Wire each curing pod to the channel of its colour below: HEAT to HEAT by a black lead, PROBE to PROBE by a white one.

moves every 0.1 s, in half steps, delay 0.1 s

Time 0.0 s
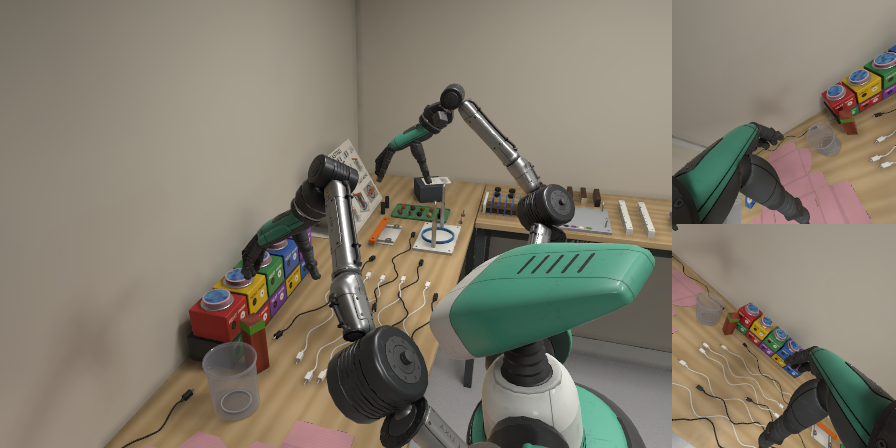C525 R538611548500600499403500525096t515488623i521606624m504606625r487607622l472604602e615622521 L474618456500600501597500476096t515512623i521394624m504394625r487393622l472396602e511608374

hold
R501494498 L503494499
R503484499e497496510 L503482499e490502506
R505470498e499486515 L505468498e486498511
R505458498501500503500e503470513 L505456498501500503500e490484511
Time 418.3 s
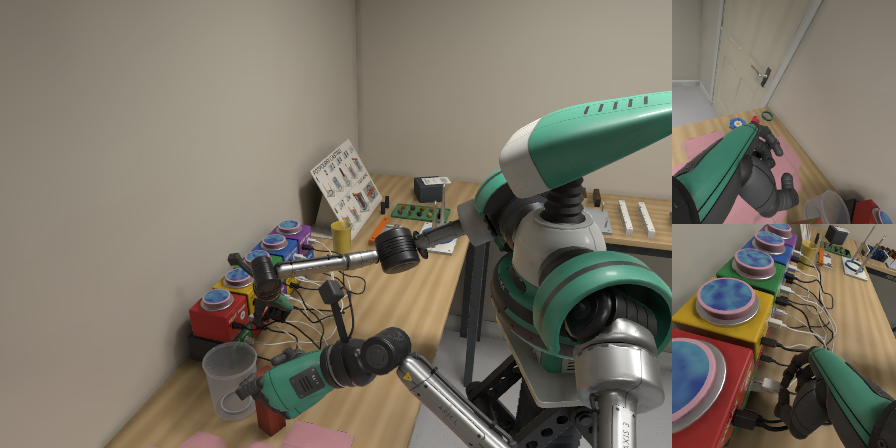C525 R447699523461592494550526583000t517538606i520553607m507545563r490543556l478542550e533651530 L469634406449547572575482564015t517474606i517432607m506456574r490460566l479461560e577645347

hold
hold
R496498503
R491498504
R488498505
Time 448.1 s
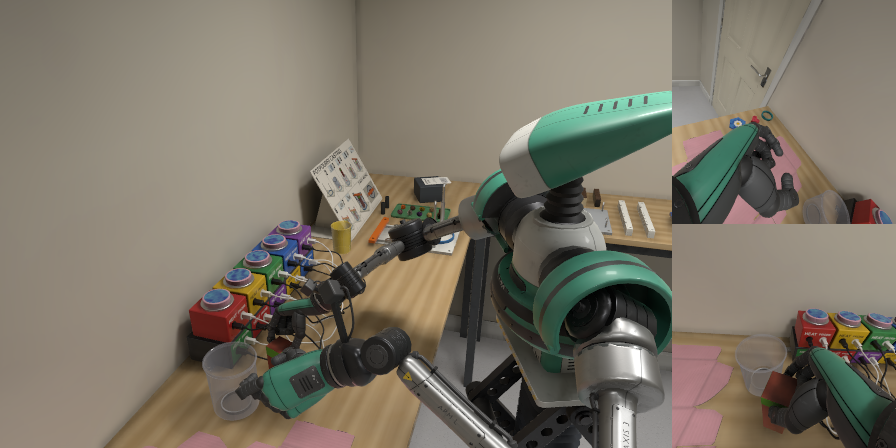C525 R465684483468586461422499563025t515519624i515572625m507545562r490542556l478541551e545657557 L469633407449547572575482564015t517474606i517432607m506456574r490460566l479461560e578645347

R480504562500490500500
R477504545
R482502527500498500500
R491500513
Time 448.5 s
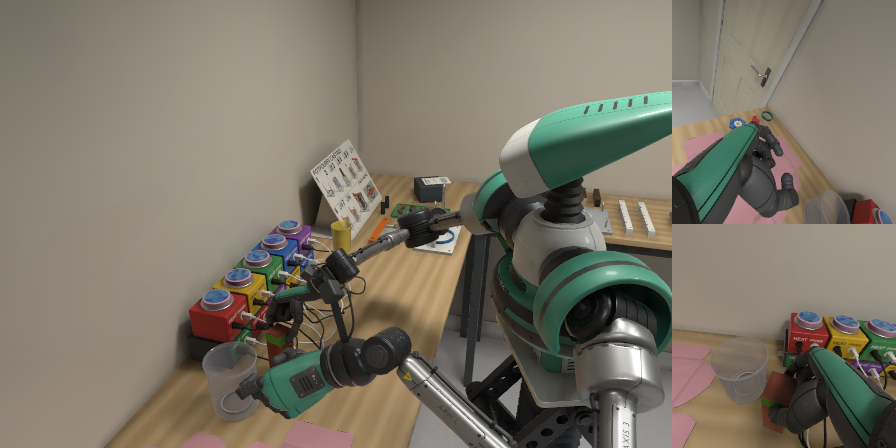C525 R462686496471586459418500557025t515519624i515572625m507545562r490543556l478541551e551654567 L469633407449547572575482564015t517474606i517432607m506456574r490460566l479461560e578645347

hold
hold
hold
hold
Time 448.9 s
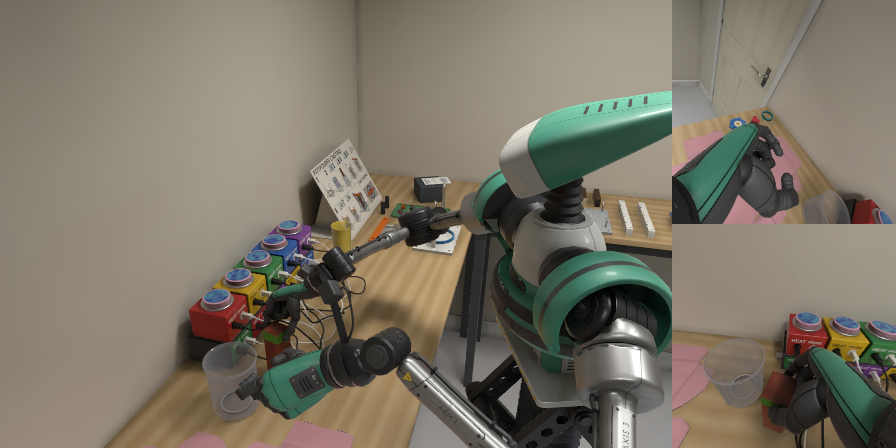C525 R461686497471586459417500556025t515519624i515572625m507545562r490543556l478541551e551654567 L469633406449547572575482564015t517474606i517432607m506456574r490460566l479461560e577645347

hold
R501498498
hold
hold
hold
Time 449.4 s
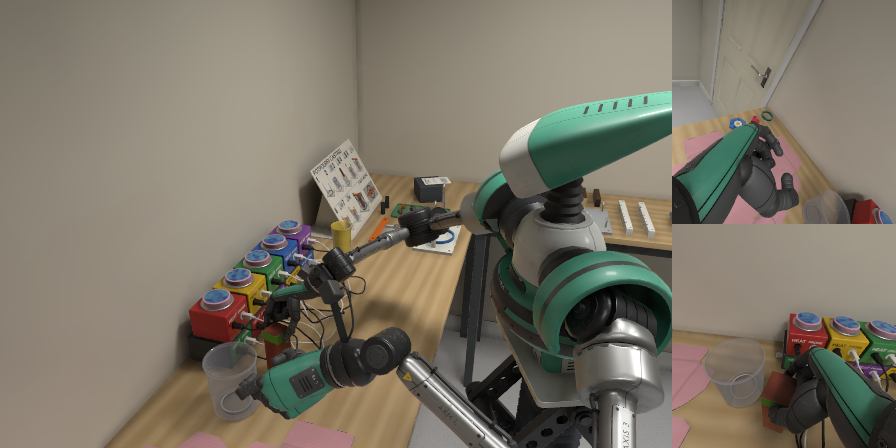C525 R461686497471586459417500556025t515519624i515572625m507545562r490543556l478541551e551654567 L469634406449547572575482564015t517474606i517432607m506456574r490460566l479461560e577645347

R495498502
R487498504t501525494
R476498508
R469498513
